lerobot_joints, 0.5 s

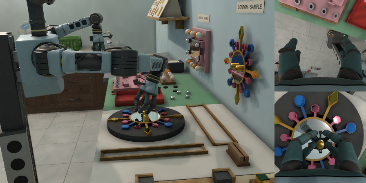R joints 89 36 -101 85 -74 99 129, 435 -185 61, -42 -7 -91, -16 99 0, 14, tips 19 -15 131, 19 15 131, -19 18 132, -19 -17 131. L joints 152 84 -133 113 103 -106 118, 382 395 227, 0 0 -100, 0 -100 0, 112, tips 19 66 131, 19 -66 131, -19 -66 131, -19 66 131. Torso joints 714. Base. Camera 53 -1240 488, 31 90 -29, 94 -34 -4
{"right_j1.pos": 89.4, "right_j2.pos": 36.5, "right_j3.pos": -100.5, "right_j4.pos": 85.3, "right_j5.pos": -73.8, "right_j6.pos": 98.6, "right_j7.pos": 129.1, "right_grip.pos": 12, "right_thumb_x.pos": 18.6, "right_thumb_y.pos": -14.9, "right_thumb_z.pos": 130.8, "right_index_x.pos": 18.6, "right_index_y.pos": 15.2, "right_index_z.pos": 130.9, "right_middle_x.pos": -18.6, "right_middle_y.pos": 17.8, "right_middle_z.pos": 131.6, "right_ring_x.pos": -18.6, "right_ring_y.pos": -17.1, "right_ring_z.pos": 131.3, "left_j1.pos": 152.2, "left_j2.pos": 84.2, "left_j3.pos": -132.7, "left_j4.pos": 112.7, "left_j5.pos": 102.6, "left_j6.pos": -105.7, "left_j7.pos": 118.0, "left_grip.pos": 100, "left_thumb_x.pos": 18.6, "left_thumb_y.pos": 66.1, "left_thumb_z.pos": 131.0, "left_index_x.pos": 18.6, "left_index_y.pos": -66.1, "left_index_z.pos": 131.0, "left_middle_x.pos": -18.6, "left_middle_y.pos": -66.1, "left_middle_z.pos": 131.0, "left_ring_x.pos": -18.6, "left_ring_y.pos": 66.1, "left_ring_z.pos": 131.0, "t1.pos": 713.9, "forward.pos": 0.0, "left.pos": 0.0, "turn_left.pos": 0.0}

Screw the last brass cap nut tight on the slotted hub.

{"right_j1.pos": 88.3, "right_j2.pos": 40.3, "right_j3.pos": -99.0, "right_j4.pos": 86.0, "right_j5.pos": -70.1, "right_j6.pos": 94.2, "right_j7.pos": 144.1, "right_grip.pos": 13, "right_thumb_x.pos": 18.6, "right_thumb_y.pos": -15.1, "right_thumb_z.pos": 131.1, "right_index_x.pos": 18.6, "right_index_y.pos": 15.9, "right_index_z.pos": 131.0, "right_middle_x.pos": -18.6, "right_middle_y.pos": 1.6, "right_middle_z.pos": 125.6, "right_ring_x.pos": -18.6, "right_ring_y.pos": -3.2, "right_ring_z.pos": 127.2, "left_j1.pos": 152.1, "left_j2.pos": 83.9, "left_j3.pos": -132.7, "left_j4.pos": 112.5, "left_j5.pos": 102.7, "left_j6.pos": -105.5, "left_j7.pos": 117.9, "left_grip.pos": 100, "left_thumb_x.pos": 18.6, "left_thumb_y.pos": 66.1, "left_thumb_z.pos": 131.0, "left_index_x.pos": 18.6, "left_index_y.pos": -66.1, "left_index_z.pos": 131.0, "left_middle_x.pos": -18.6, "left_middle_y.pos": -66.1, "left_middle_z.pos": 131.0, "left_ring_x.pos": -18.6, "left_ring_y.pos": 66.1, "left_ring_z.pos": 131.0, "t1.pos": 713.9, "forward.pos": -0.1, "left.pos": 0.0, "turn_left.pos": 0.0}
